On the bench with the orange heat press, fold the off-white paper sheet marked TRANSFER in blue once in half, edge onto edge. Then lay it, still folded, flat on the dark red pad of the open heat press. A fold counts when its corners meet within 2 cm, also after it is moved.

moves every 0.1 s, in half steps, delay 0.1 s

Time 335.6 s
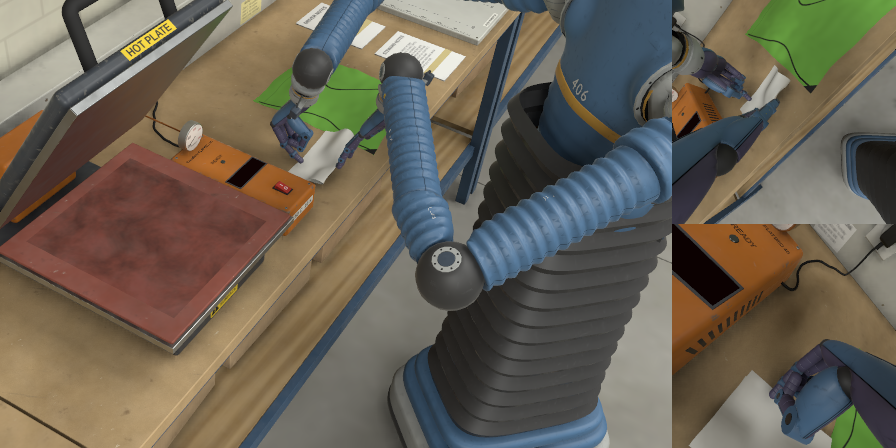C542 R514815648536591478422542546000t522547590i515543643m507534580r491531571e562752763 L566796623541588475576452455031t562380584i527339611m504328617r482337612e579758504

R504488499 L523506481506508509500
R502486500 L523508481508508511500
R502482500500500498500 L523514483509508512500
R504478497i499503501 L521520485509506514500
R504476497499500496500i500498499 L519522486512506516500
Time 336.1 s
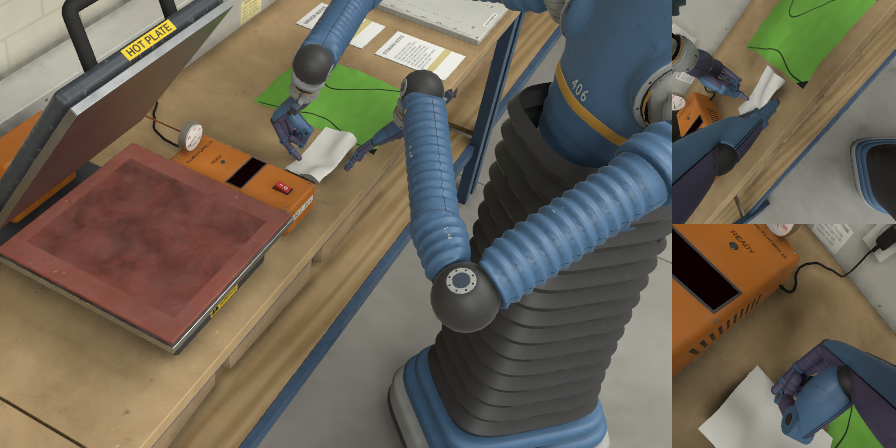C542 R515813648537590478422543546000t522547590i514551646m507535581r491531571e562751763 L570800619530593479576463447031t562380584i527339611m504328617r482337612e584760497

R504476497497500496500i501496499 L519524486512506516500
R504474499497500495500i501495498 L519524486512506516500
R502470502497500495500i501495498 L518524486512506516500e539518463
R497466505497500495500 L519526486512506516500e541518463
R493464508496500493500i500496498 L518522486511504514500
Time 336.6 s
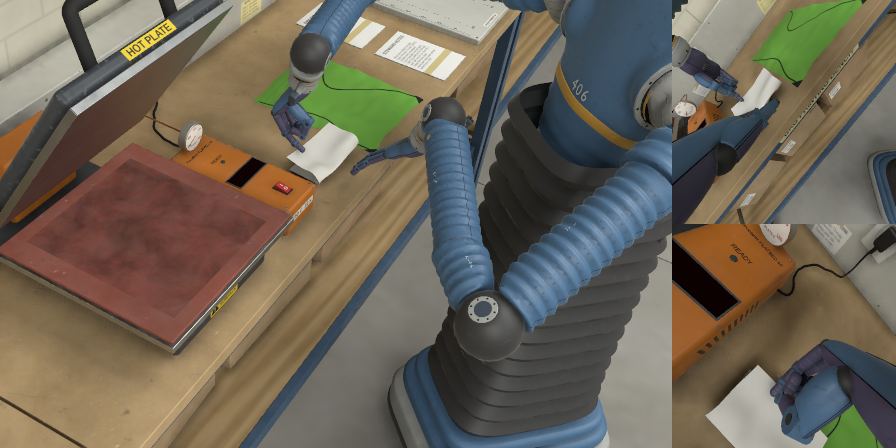C542 R515805649541588475425548545000t522547590i515544643m507534580r491531571e562749764 L574808616514598488577482439031t562380584i527339611m504328617r482337612e596766485

R492464510496500491500 L512514491508502509500
R490464512494500493500i500498499
R483474526497500495500
R476486542497500496500 L502496500
R470498553
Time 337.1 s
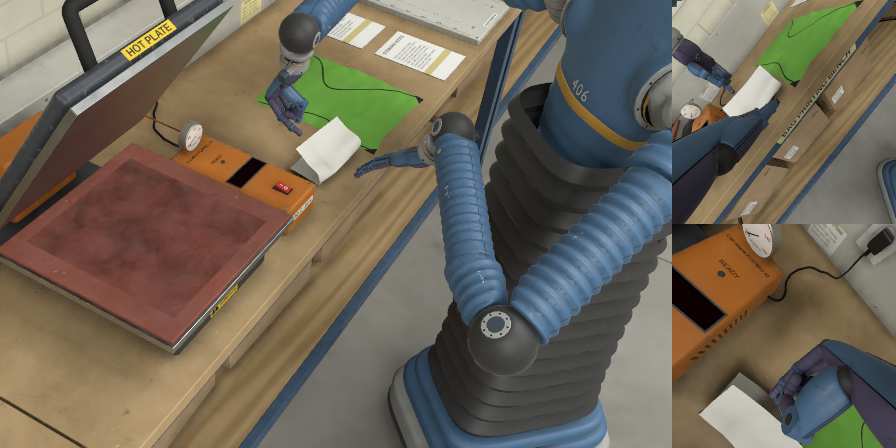C542 R510799655546584472428554543000t522547590i515542642m507534580r491531571e564745768 L575810615510599492577487438031t562380584i527339611m504328617r482337612e600768482

R472504553
R483504534
hold
hold
hold
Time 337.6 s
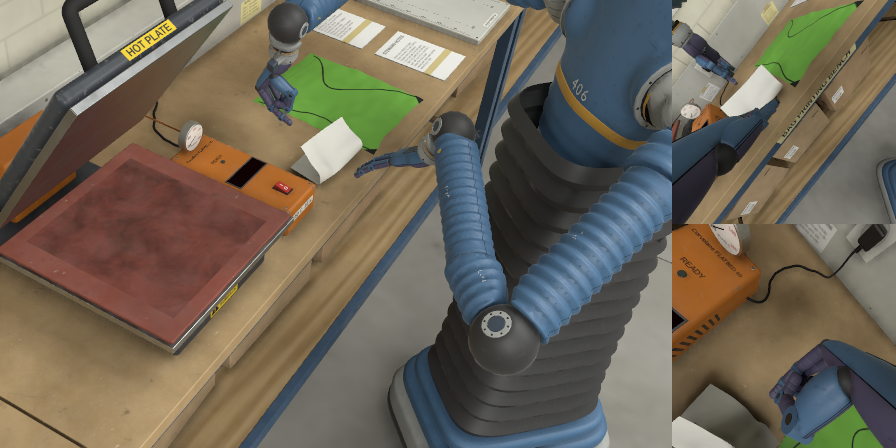C542 R506800662546584472428554543000t522547590i515542642m507534580r491531571e566743771 L575810615510599492577487438031t562380584i527339611m504328617r482337612e600768482

hold
hold
hold
R499500504 L492506518
R496502509 L483514534
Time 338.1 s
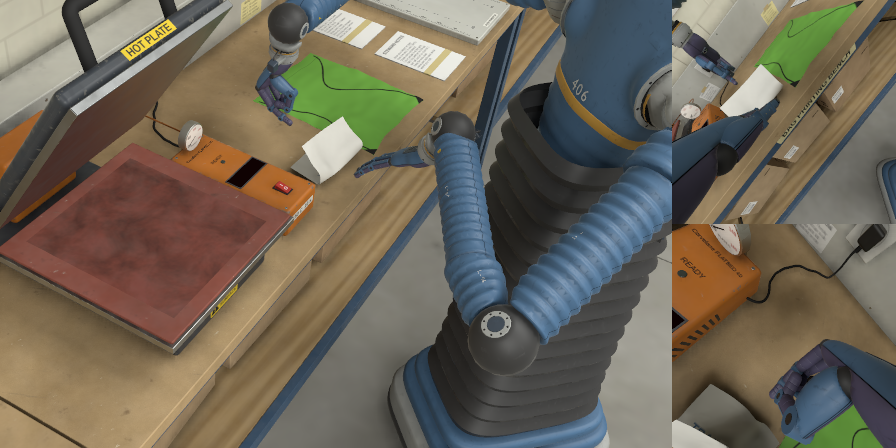C542 R506800662546584472428554543000t522547590i515542642m507534580r491531571e567743771 L575810615510599492577487438031t562380584i527339611m504328617r482337612e600768482

R492502512 L478516541
R492502512 L477512537
R494502511 L479506525
R496502511 L481500514
L482498510
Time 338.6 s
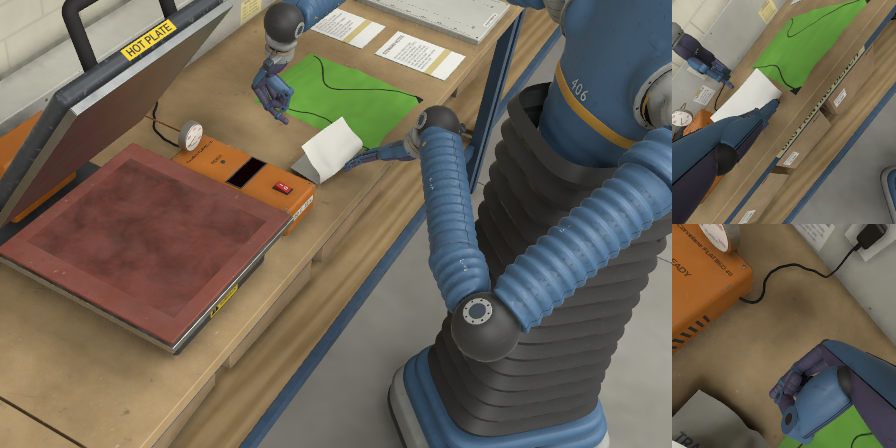C542 R504802666546584472428554543000t522547590i515542642m507534580r491531571e568743773 L568814625510599491577487438031t562380584i527339611m504328617r482337612e594772492

R500496500 L482498512
L482498512
L482496510e484492513
L487496507
hold
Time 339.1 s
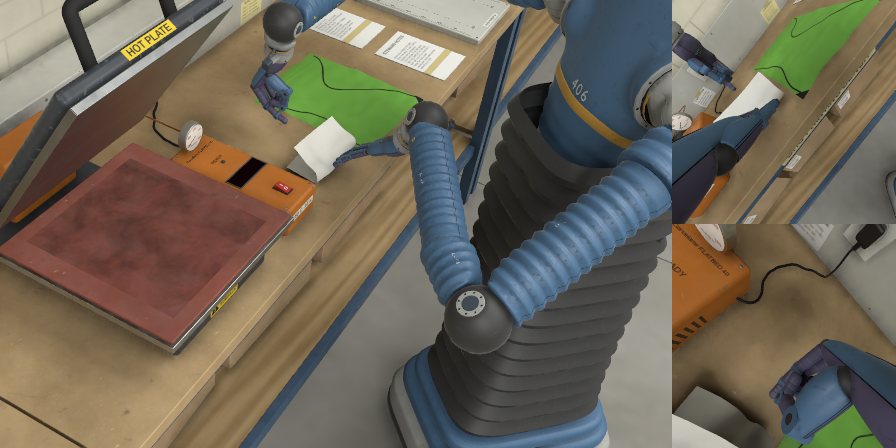C542 R503802666546584472428554543000t522547590i515542642m507534580r491531571e568743773 L563814628510599492577487438031t562380584i527339611m504328617r482337612e591770495

L521498481506504507500
L548502457511508512500
L566508435516510517500
L573510428519510521500e609514395
L576512425521512520500
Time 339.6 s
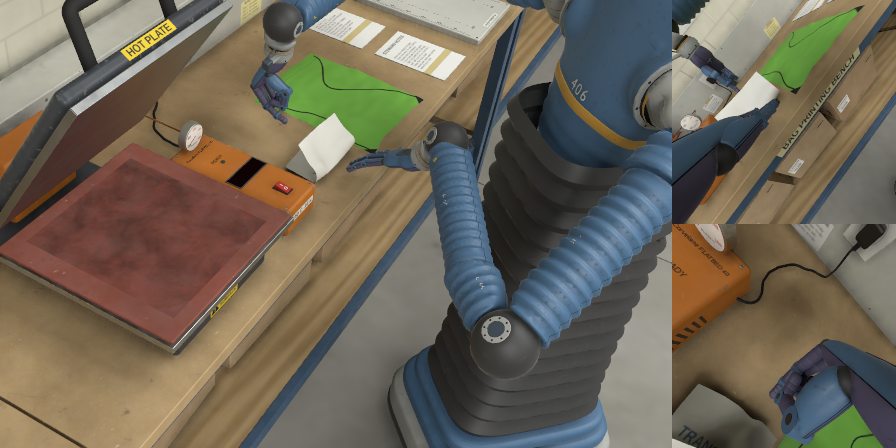C542 R503802666546584472428554543000t522547590i515542642m507534580r491531571e568743773 L572815619500600500574500433031t562380584i527339611m504328617r482337612e602773483

L577512427521514520500
L574514425521514520500
L569512430521512520500
L546508456e596484443
L517504484505502503500e529488482
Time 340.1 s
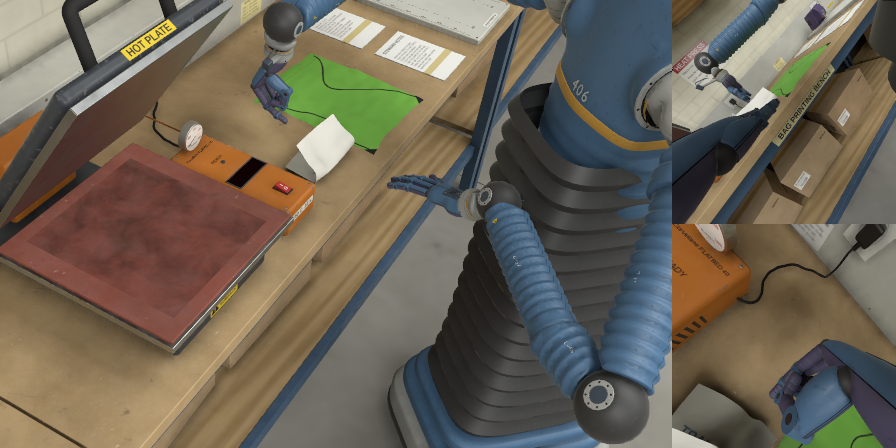C542 R504802666546584472428554543000t522547590i515542642m507534580r491531571e568743773 L590819600482596520564526428031t562380584i527339611m504328617r482337612e644772453

L500500500
L500498498500500500500
R502496502 L502498500
hold
R509496496 L504496499
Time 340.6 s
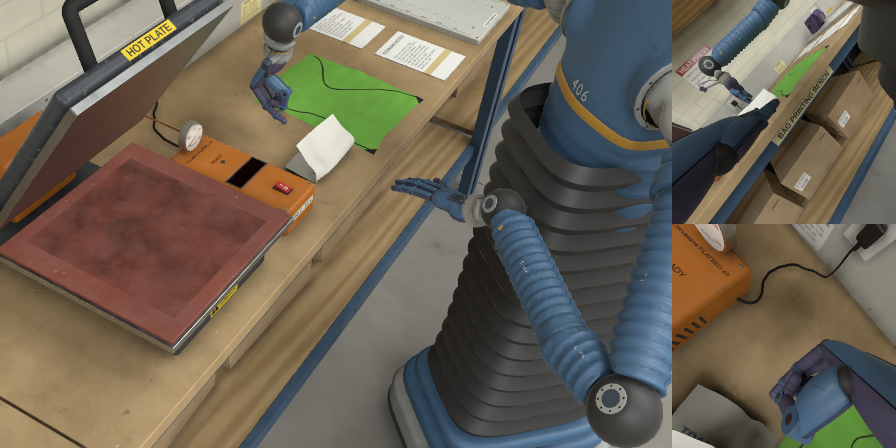C542 R503802666546584472428554543000t522547590i515542642m507534580r491531571e568742773 L590819601482596520563527427031t562380584i527339611m504328617r482337612e644771453

R527502482503500504500
R547506470506500509500
R556506464506500511500
R554504466506500511500
R546500474506500509500
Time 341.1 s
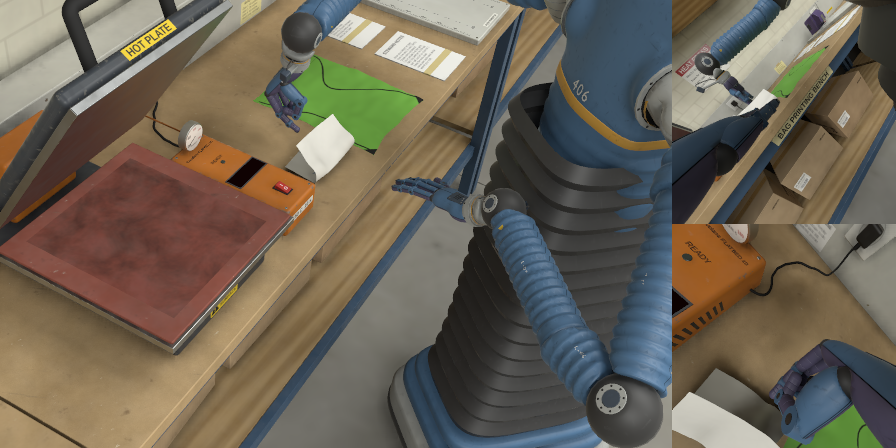C542 R513804660540588476424547545000t522547590i515542642m507534580r491531571e568744772 L590819600482596520563527427031t562380584i527339611m504328617r482337612e644771453

R538496478504500507500
R533492481503500505500
R529488484505500505500
R527484484503500505500
R525482484503500505500
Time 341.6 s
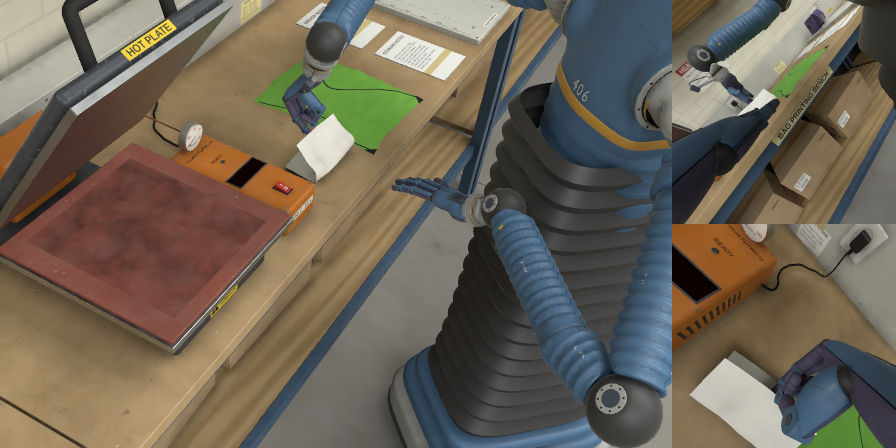C542 R521803655535591479422541547000t522547590i515542642m507534580r491531571e567745771 L590819601482596520563527427031t562380584i527339611m504328617r482337612e644771453

R524478487503500505500
R524478487505498505500
R526478486506500507500
R525480484504500507500
R527484484504500509500
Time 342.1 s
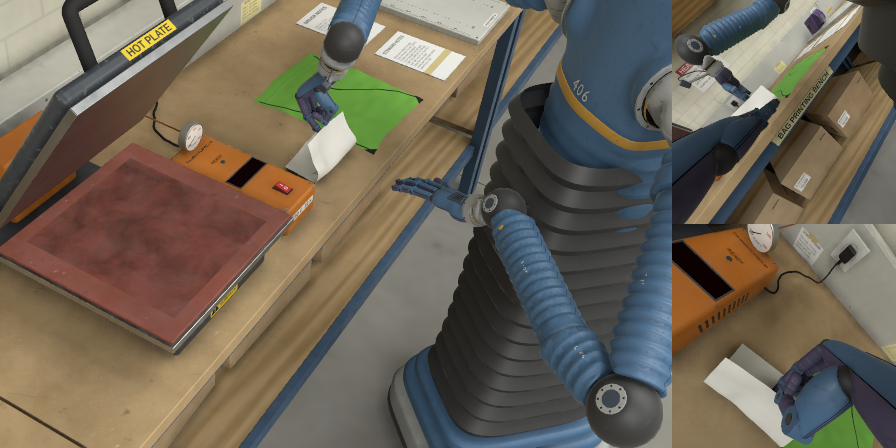C542 R527798652529594482419534548000t522547590i515542642m507534580r491531571e565746769 L590819600482596520563527427031t562380584i527339611m504328617r482337612e644771453

R529488482506500509500
R533490481506500509500
R531490481506500511500
R531492483506500511500
R529492484506500509500
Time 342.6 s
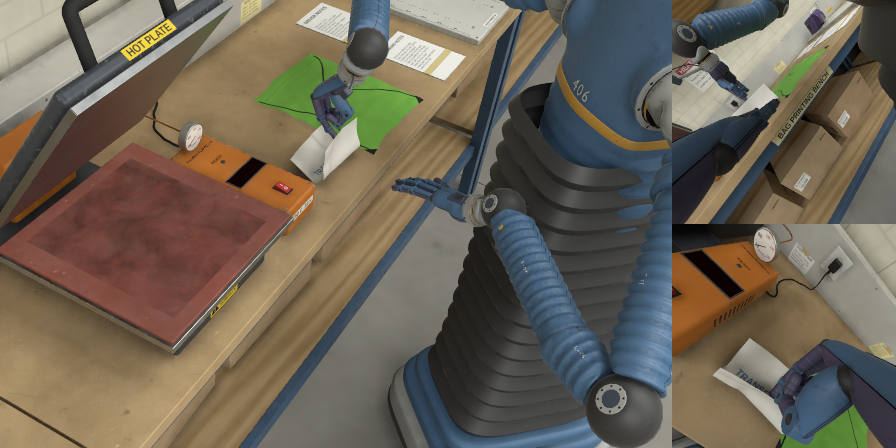C542 R533796648521597487417525550000t522547590i515542642m507534580r491531571e562748765 L590819600482596520563527427031t562380584i527339611m504328617r482337612e644771453

R520494488
R509496494502500502500
hold
L502498500
hold
hold
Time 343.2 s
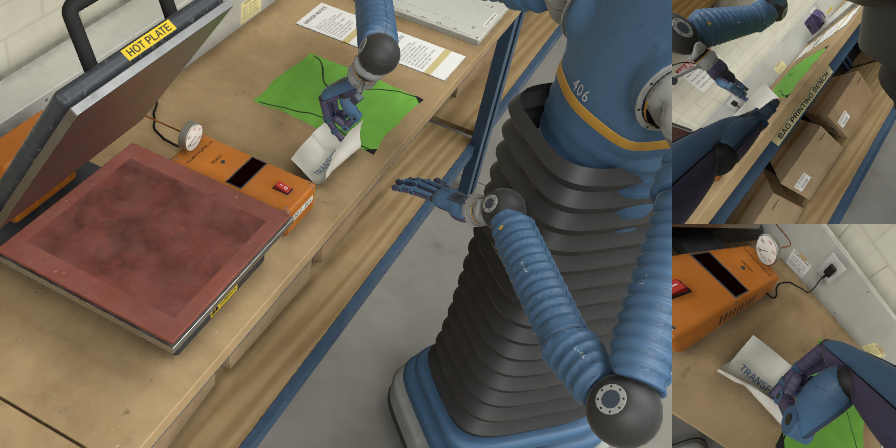C542 R536796646518598490416521550000t522547590i515542642m507534580r491531571e560749762 L590819600482596520563527427031t562380584i527339611m504328617r482337612e644771453

R513498493501500504500e491492494
R522500489504500507500e483490487
R526500486504500507500e482492481
R525502484504500507500e481496479
R523504485504500507500e481496477
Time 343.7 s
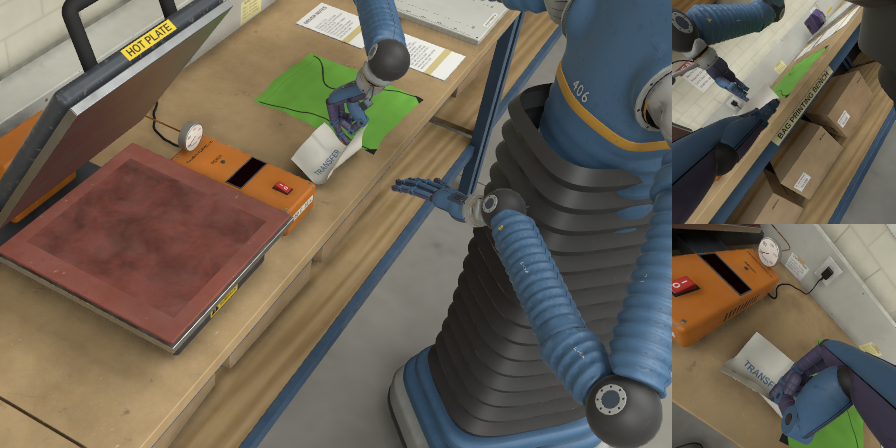C542 R540797644514599491415516551000t522547590i515542642m507534580r491531571e557748760 L590819600482596520563527427031t562380584i527339611m504328617r482337612e644772453

R524508487505500505500e481498477
R524508487503500505500e483498477
R524510487503500505500e483498477
R524510489503500505500e483498477
R520508490503500505500e483498477
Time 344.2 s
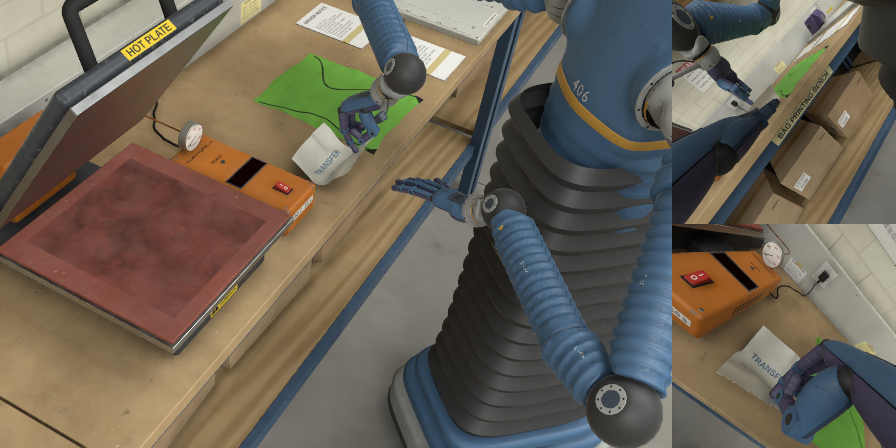C542 R546800641507600495414509551000t522547590i515542642m507534580r491531571e552746753 L590819600482596520563527427031t562380584i527339611m504328617r482337612e644771453

R513504493503500504500
R505500497
hold
hold
hold
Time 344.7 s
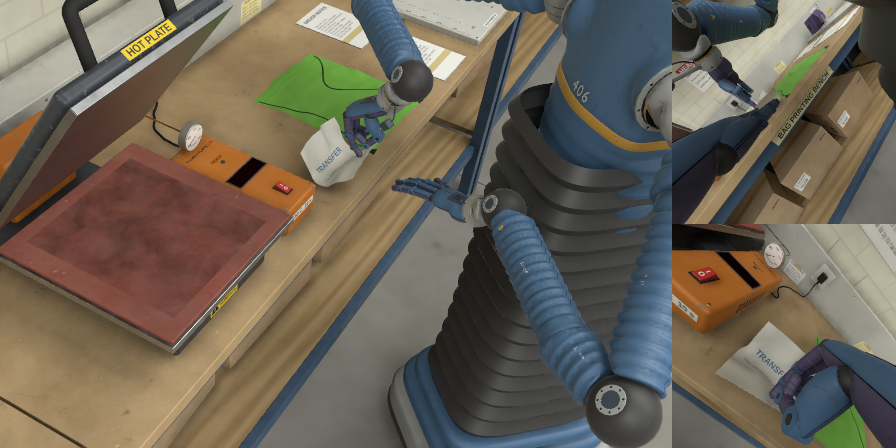C542 R547801640506600496414507551000t522547590i515542642m507534580r491531571e550747751 L590819600482596520563527427031t562380584i527339611m504328617r482337612e644772453

hold
hold
R500498502
hold
hold
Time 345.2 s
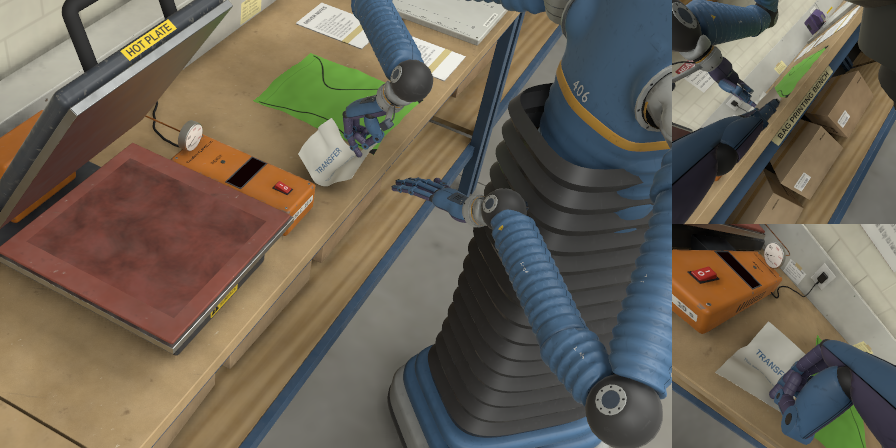C542 R547801640506600496414507551000t522547590i515542642m507534580r491531571e550746752 L590819600482596520563527427031t562380584i527339611m504328617r482337612e644772453

hold
R509502496503500504500e492500491
R515510493503500505500e486496482
R516512490504500507500e483498479
R515514493504500507500e485500477
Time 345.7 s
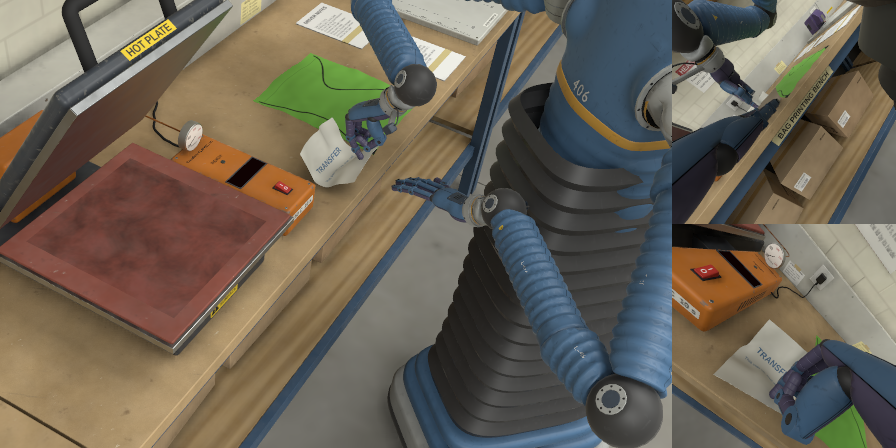C542 R549803639503600498414503551000t522547590i515542642m507534580r491531571e548746749 L590819600482596520563527427031t562380584i527339611m504328617r482337612e644771453

R515512493504500507500e481490475
R513512493503500505500e477478470
R513512493505500505500e473474469
R513514495505500505500e475476468
R511514494504500507500e475476466 L502498500
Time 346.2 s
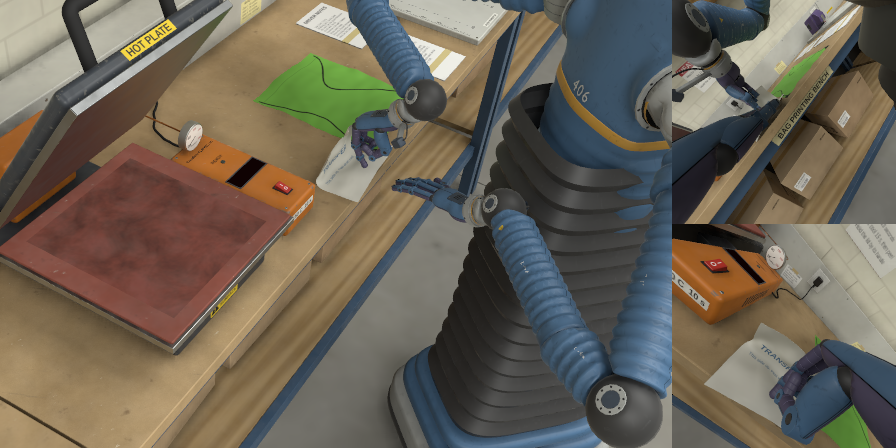C542 R551808637497600502414496551000t522547590i515542642m507534580r491531571e542741741 L590819600482596520563527427031t562380584i527339611m504328617r482337612e644772453

R509512494504500507500e475474468
R508506498e486484481
hold
hold
hold
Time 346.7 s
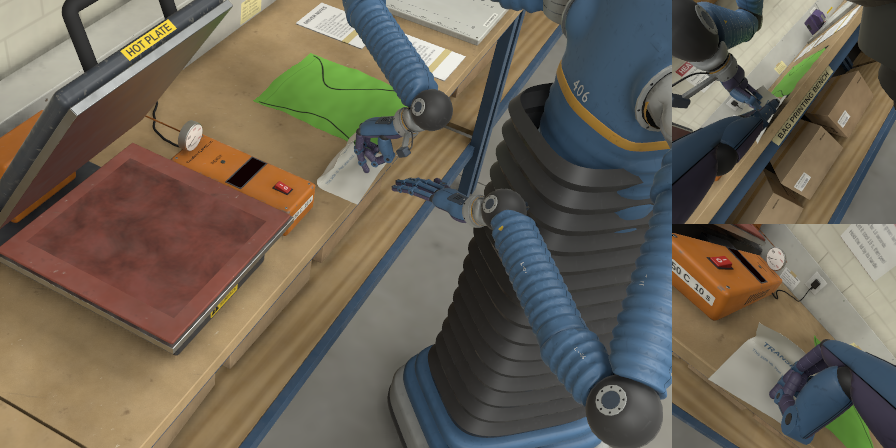C542 R552810637494600504414493551000t522547590i515542642m507534580r491531571e539738737 L590819600482596520563527427031t562380584i527339611m504328617r482337612e644771453

hold
R502488500e496488499 L488512519503490504500
R502476502e493476497 L475526536505482505500
R502472502e492472500 L471532545506478507500
R502472502e493474497 L468528543506478507500
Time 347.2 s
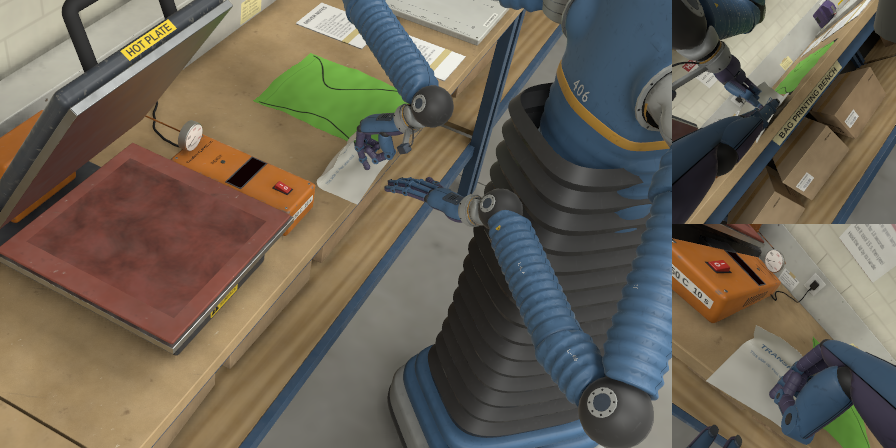C542 R552806637494600504414493551000t522547590i515542642m507534580r491531571e538734737 L586824606478595521570531435031t562380584i527339611m504328617r482337612e644783460

R502472502e493474497 L469520539503482505500
R502474502e496478499 L470512533501488504500
R502482502e498486498 L469508529501492504500
L469504527501494504500
L468504525500494502500
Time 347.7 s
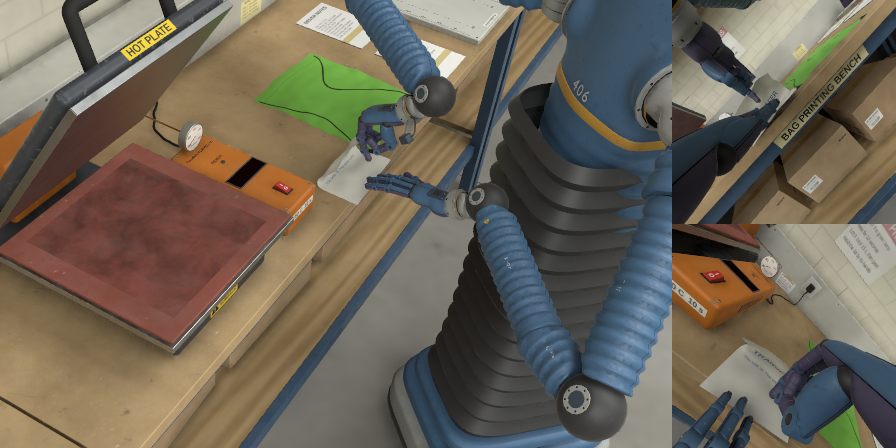C542 R552802637494600504414493551000t522547590i515542642m507534580r491531571e537729737 L577828615473594520576534444031t562380584i527339611m504328617r482337612e640794472

R504498499 L470502525500496502500
L474502522500496502500
L477500517
L479500515
R502496498 L480500512e480498512
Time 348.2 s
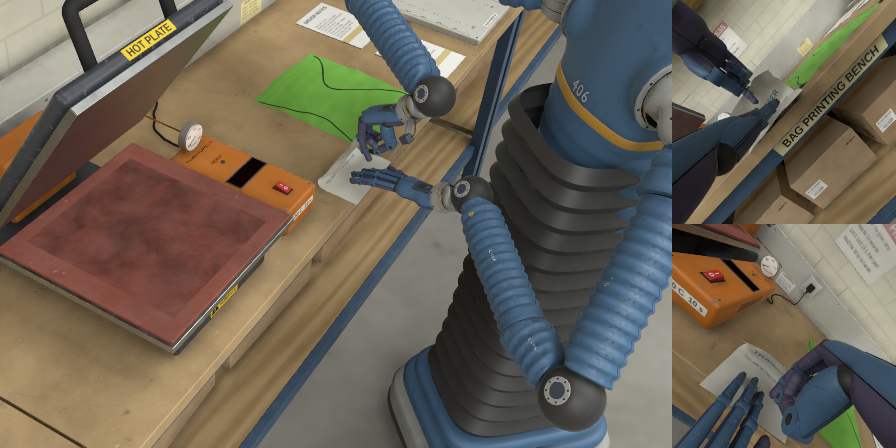C542 R553802637494600504414493551000t522547590i515542642m507534580r491531571e537729737 L570829620471594519577534446031t562380584i527339611m504328617r482337612e636798478

L482500510e482498510
L484502510e486500509
L491506506e493504508
L496508503e500502502
L500510500e504504501
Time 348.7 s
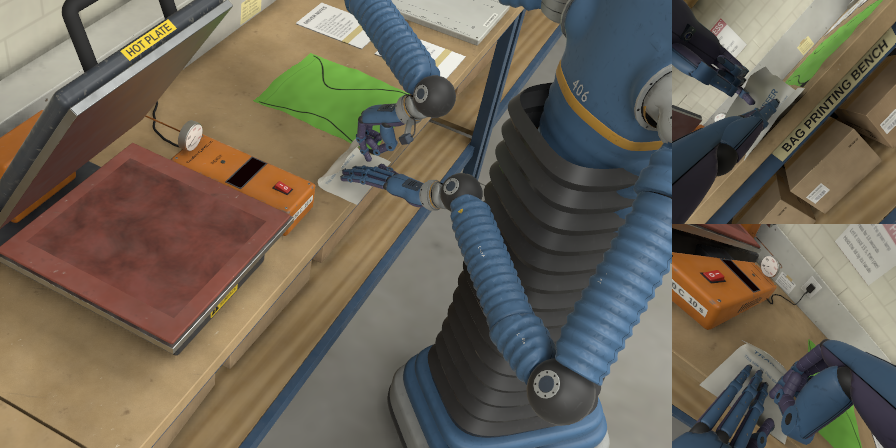C542 R552802637494600504414493551000t522547590i515542642m507534580r491531571e537729736 L565831623471594519577535446031t562380584i527339611m504328617r482337612e632798481

L502508500e504502499
L502508498e504502499
L502506498e504502499
L502504500e502502500
Lm500500501
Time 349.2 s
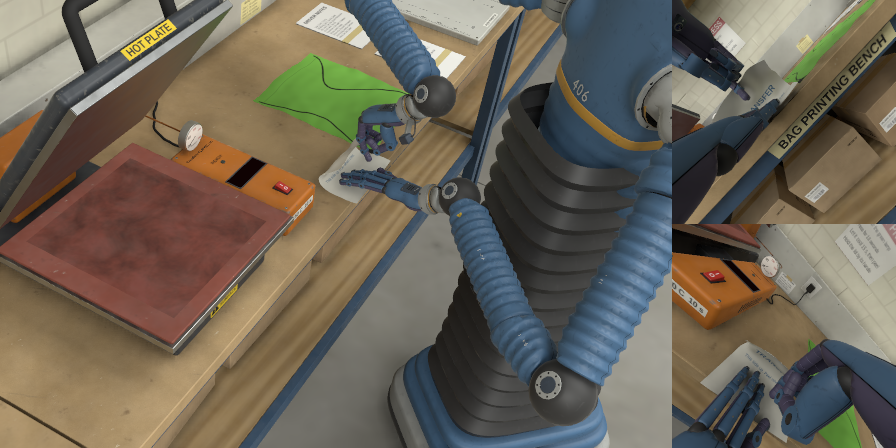C542 R552802637494600504414493551000t522547590i515542642m507534580r491531571e537729736 L565833623471594519577535446031t562380584i527339611m504327616r482337612e633799481

Lm500501502
hold
Lm500502503
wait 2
R504496497 Lm499503503
hold
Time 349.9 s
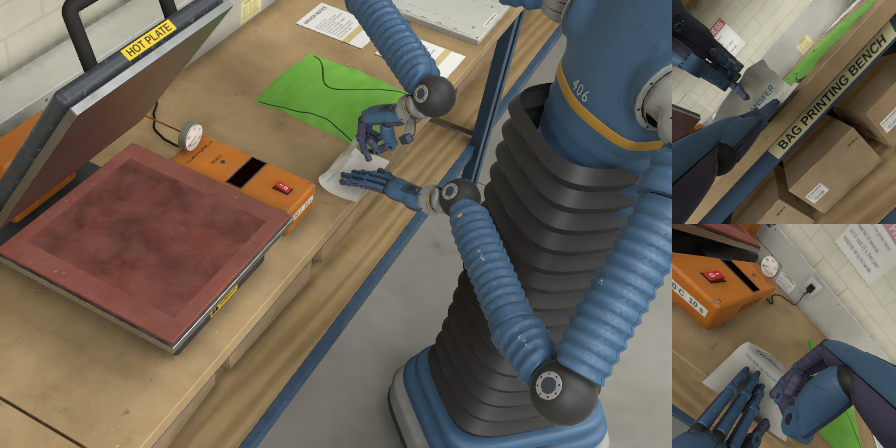C542 R552802637494600504414493551000t522547590i515542642m507534580r491531571e537729736 L565833623471594520577535446032t562380584i527339611m504326616r482337612e633799481

hold
Lm500503504
hold
R502494500
R504484497500500498500e493474497 Lm500504504
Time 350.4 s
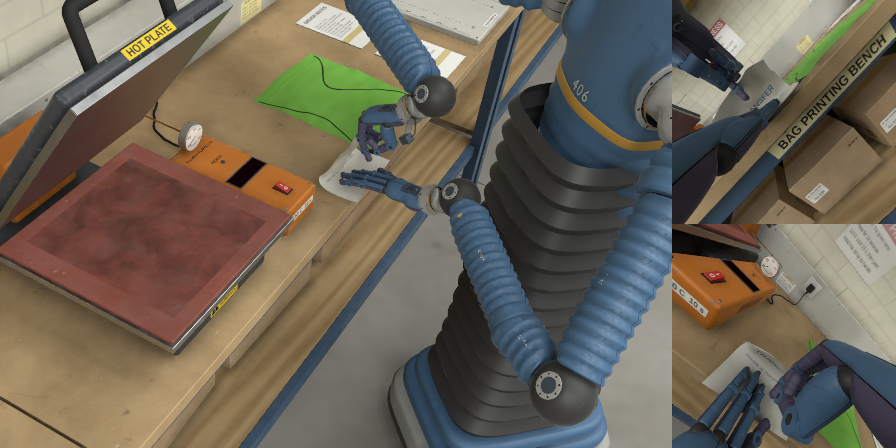C542 R553801637494600504414493551000t522547590i515542642m507534580r491531571e537729736 L565833623471594520577535446032t562380584i527339611m504327617r482337612e633799481

R505472497e486446493
R505466497497500496500e490436492
R505462497497500496500e493436495
R498458500496500493500e501430512 Lm500504504
R489456506493500487500e513426534
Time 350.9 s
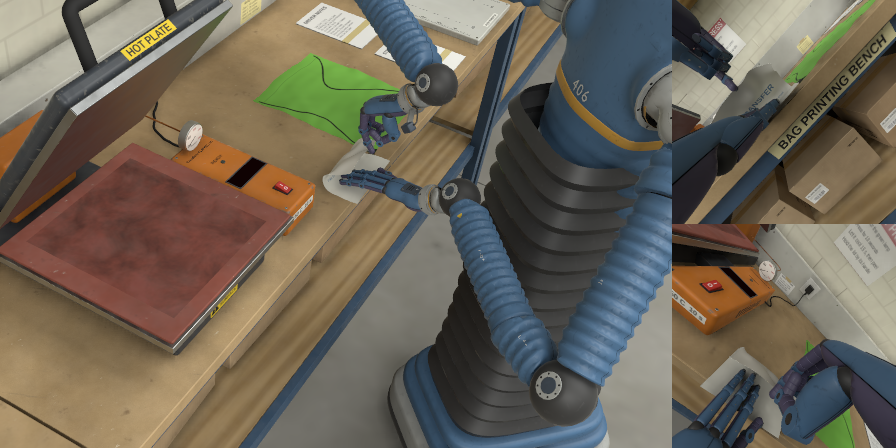C542 R553793637498600501414497551000t522547590i515542642m507534580r491531571e535713736 L565833623471594520577535446031t562380584i527339611m504327617r482337612e633799482

R469460519490500482500e537446570
R449470529487500476500e558472600 Lm500504505e496498501
R431484539484500473500e568490612
R421500543482500471500e570508602 Le498496500
R419510543482500471500e565520585 Lm500505505
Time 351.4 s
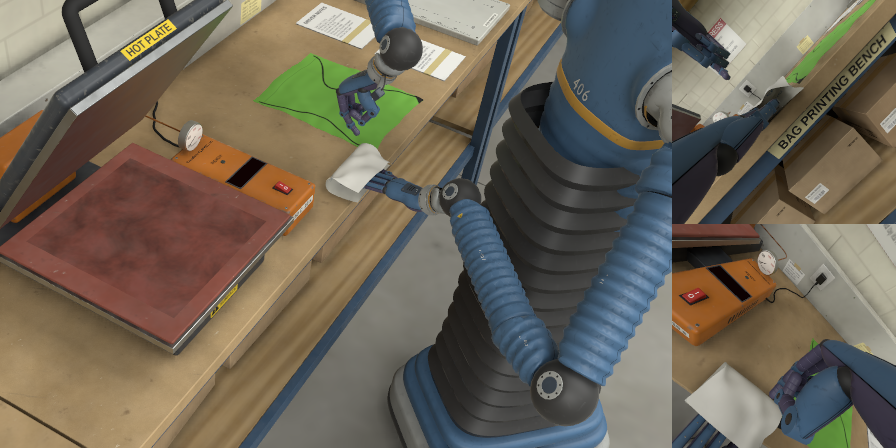C542 R539788644520597488416523550000t522547590i515542642m507534580r491531571e549705759 L565833623470593520577536446030t562380584i527339611m504329619r482337612e634798481

R423520543484500473500
R430526535484500475500
R440546527485500477500 L502496498500500498500
R450558523487500478500 L504498497
R455556522488500480500
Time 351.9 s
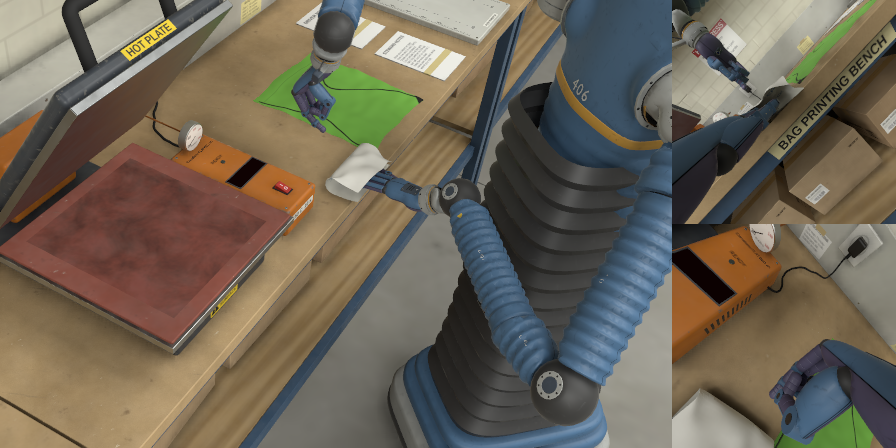C542 R523798653542587475425549545000t522547590i515542642m507534580r491531571e558712769 L565833623471593520577536447031t562380584i527339611m504328617r482337612e634799481

R474534512
R493510504497500496500 Lm500504505
hold
hold
hold
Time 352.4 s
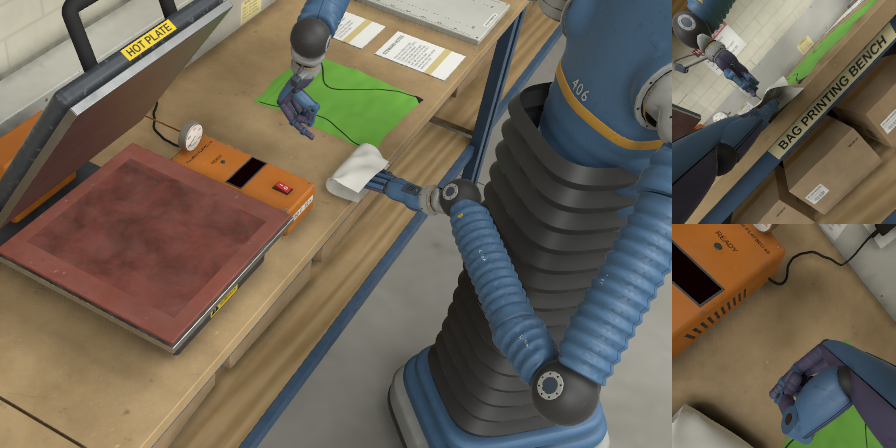C542 R519803655547584472428555542000t522547590i515542642m507534580r491531571e559714770 L565833623470593520577536447031t562380584i527339611m504328617r482337612e634799481

hold
L500500500500500502500
L498500500503500504500
L500498500503500505500
L500498502503500505500
L498498502505500505500
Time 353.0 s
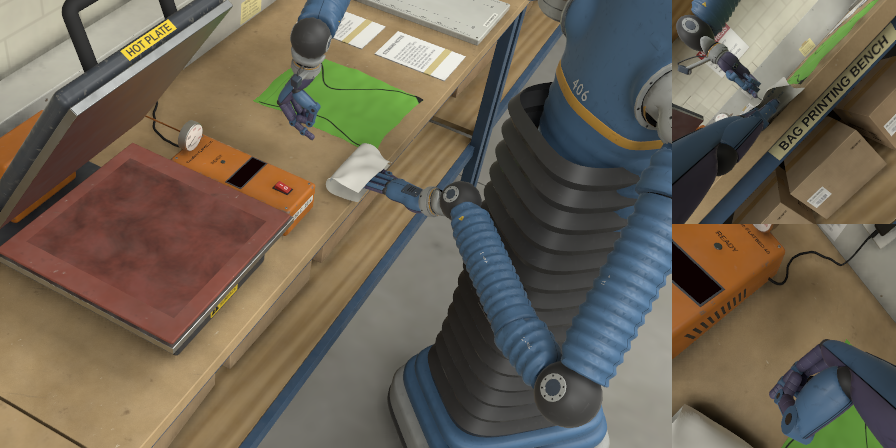C542 R519803655547584472428555543000t522547590i515542642m507534580r491531571e559714770 L565833623467592522575540447030t562380584i527339611m504330620r482337612e636801481

L498496500505500505500m500501501
L500496500m500499498
Lm500497496
Lm500497496
hold
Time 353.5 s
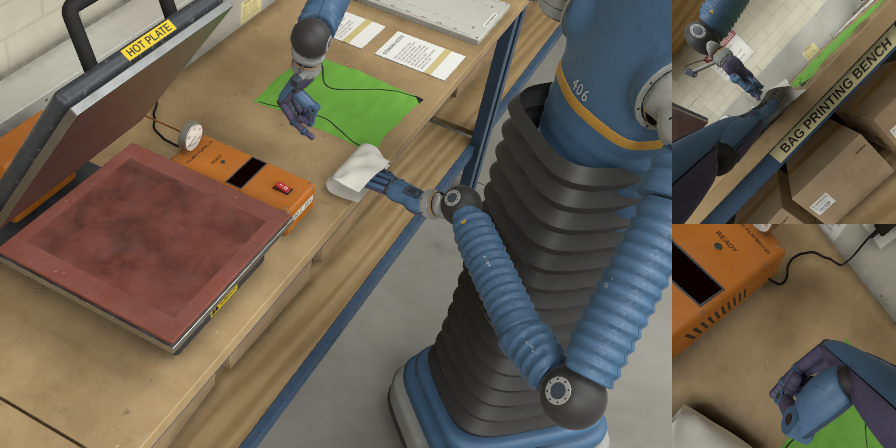C542 R519803655547584472428555543000t522547590i515542642m507534580r491531571e559714770 L564833624465590524574543448030t562380584i527339611m504330619r482337612e638802481

Lm500499499
R498496500
R491492506 L504496497497500496500
R486490509 L505494497494500493500
R484490510 L505494497494500491500
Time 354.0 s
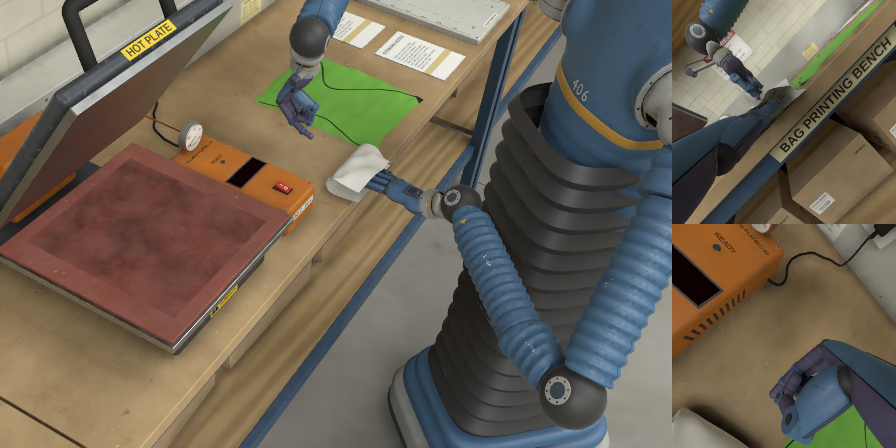C542 R518802655547584472428555543000t522547590i515542642m507534580r491531571e559713770 L564833624466591524575542448031t562380584i527339611m504328617r482337612e637801481

R484490510 L502494500494500493500
R484490510 L495494503497500495500
R487492507 L487496507
L482496510
L480496510e472496514
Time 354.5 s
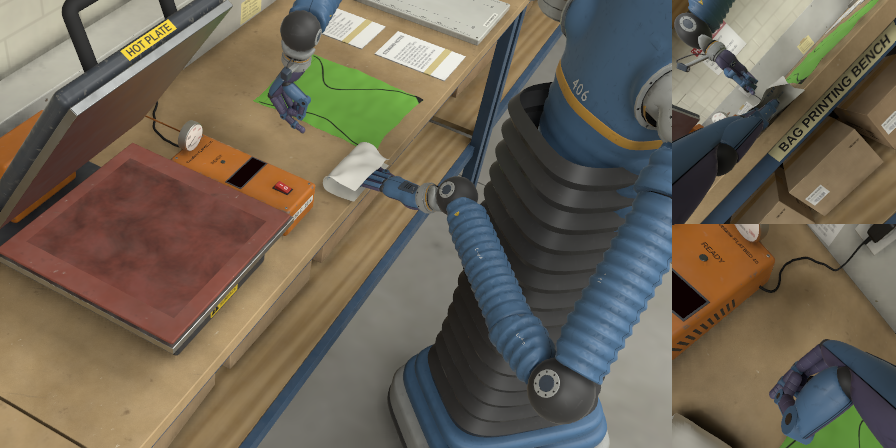C542 R513801658547584472428555543000t522547590i515542642m507534580r491531571e560713771 L563833624471594520577535447031t562380584i527339611m504328617r482337612e632799483

L480496512
L480498512
R502494500 L482498512
L485496507
hold
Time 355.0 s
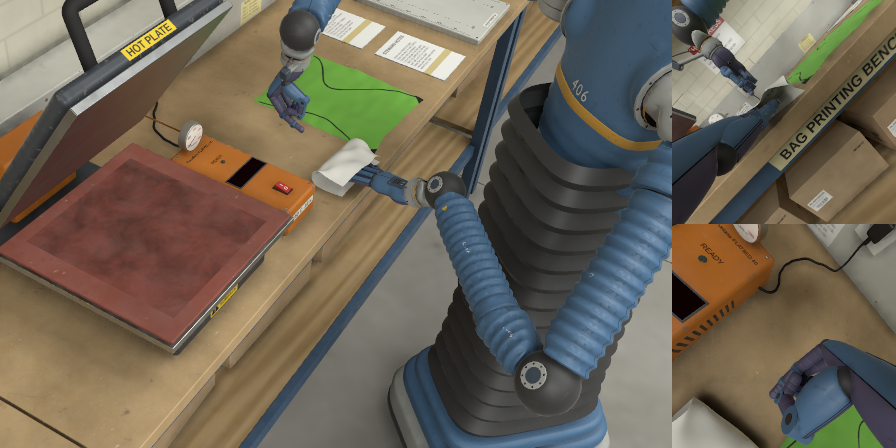C542 R513801658547584472428555543000t522547590i515542642m507534580r491531571e560713771 L557833628471594520577535447031t562380584i527339611m504328617r482337612e626799487

L500496500
hold
hold
L500496500503500504500
L500496500506500509500
L505496497506500509500
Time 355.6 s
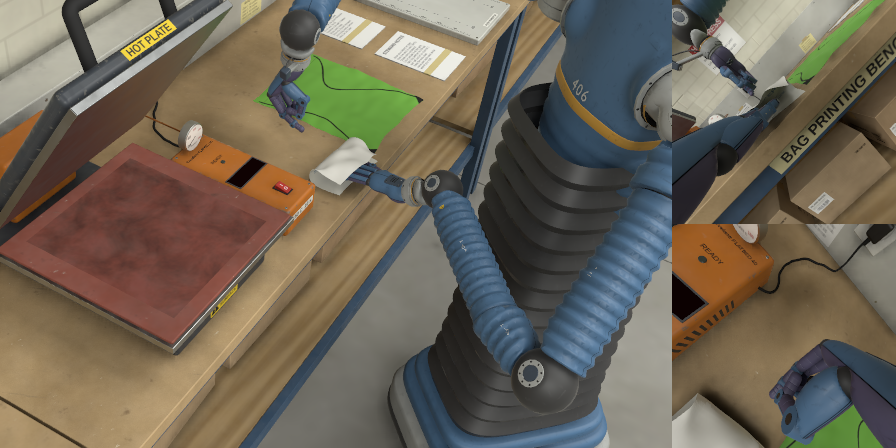C542 R513801658547584472428555543000t522547590i515542642m507534580r491531571e560713771 L556833629469593521576537447031t562380584i527339611m504328617r482337612e628800487

L515496493504500507500
L518498490503500505500
L520500490503500504500
L520500488
L520500488500500502500
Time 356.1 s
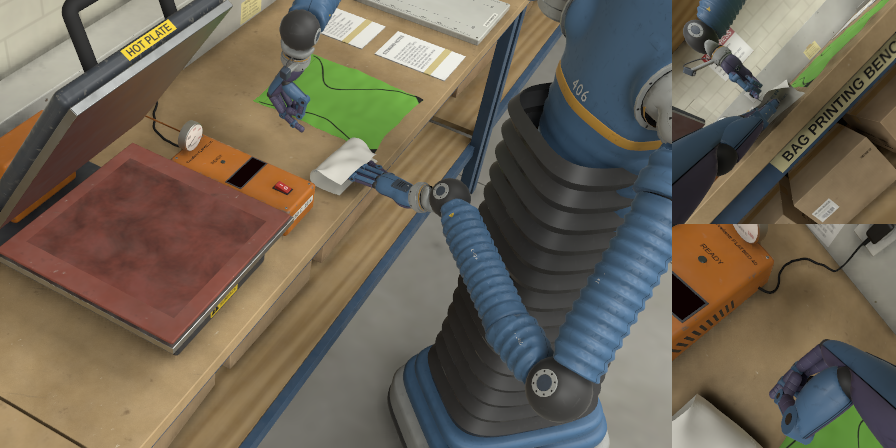C542 R513801658547584472428555543000t522547590i515542642m507534580r491531571e560713771 L559833627465590524574543448031t562380584i527339611m504328617r482337612e633802485

L520500490501500504500
L518500490e516500490
L513498493502500502500e507496492
Le499496496
hold
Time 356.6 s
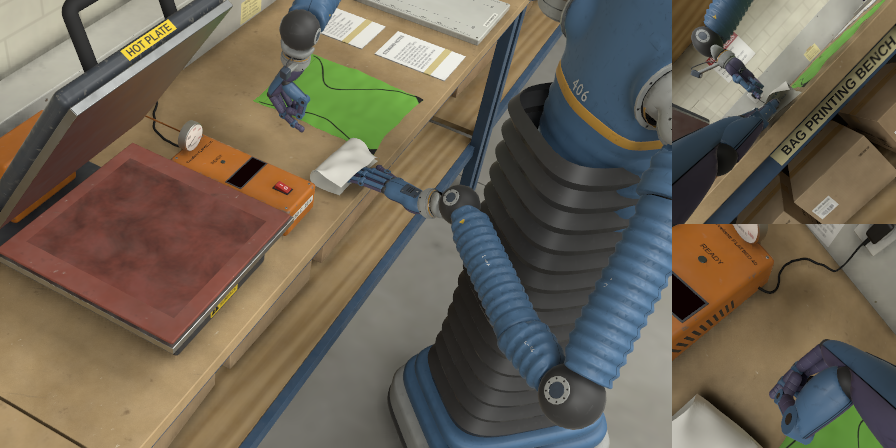C542 R513801658547584472428555543000t522547590i515542642m507534580r491531571e560713771 L563833625463589525573545449031t562380584i527339611m504328617r482337612e638802482

hold
hold
L509498494
L514498491
L518498490
L518498490500500502500
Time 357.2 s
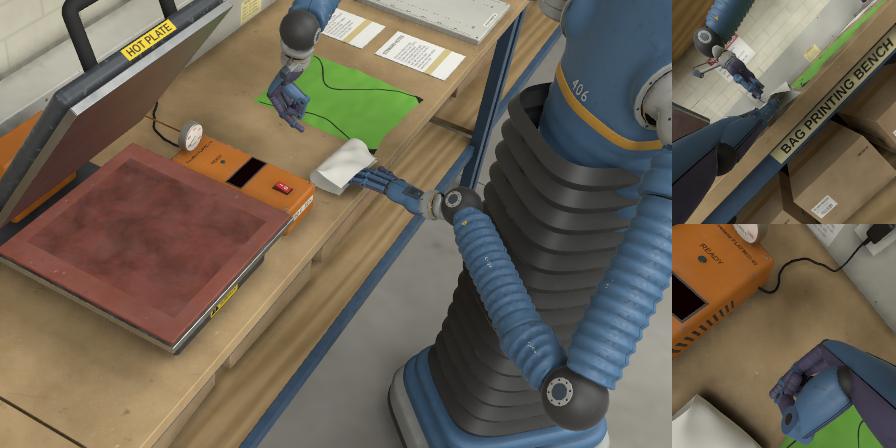C542 R513801658547584472428555543000t522547590i515542642m507534580r491531571e560713771 L564833624463589525573545449031t562380584i527339611m504328617r482337612e640802480

L518498490
L516500490
L516500490
L516498490
L518498490502500502500
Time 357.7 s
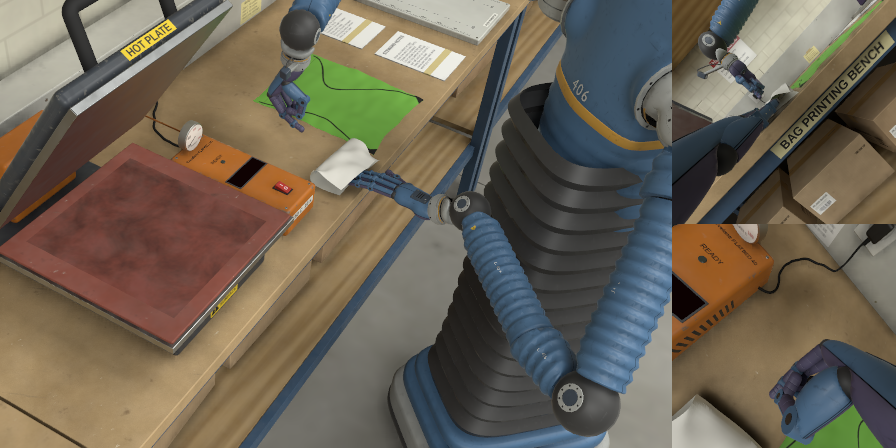C542 R513801658547584472428555543000t522547590i515542642m507534580r491531571e560713771 L568834621463589526573545449031t562380584i527339611m504328617r482337612e645802478

L518500488
L518502490503500504500
L518500490
L518500490
L518502488501500504500
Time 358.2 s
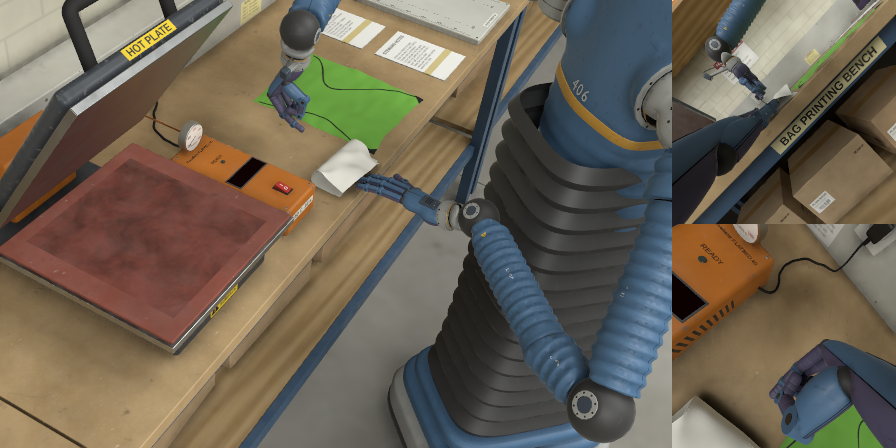C542 R513801658547584472428555543000t522547590i515542642m507534580r491531571e560713771 L572834619461588527572548450031t562380584i527339611m504328617r482337612e650803476

L521506485506502507500
L526510480509506512500
L531512473512510516500e572494473
L531514471512510516500e578492473
L522510479508506511500e554496487
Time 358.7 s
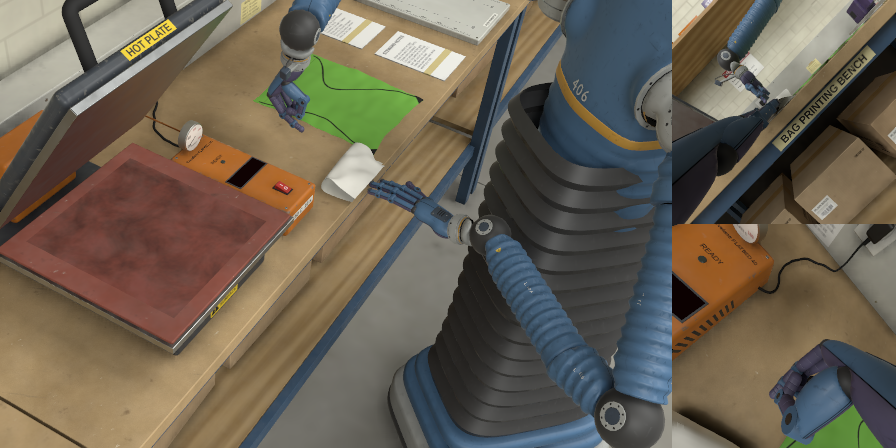C542 R513801658547584472428555543000t522547590i515542642m507534580r491531571e560713771 L578836615455583534566556450031t562380584i527339611m504328617r482337612e663802471

hold
hold
hold
L502498500t501500500
Lt513509505i500506507m500503503r500502503
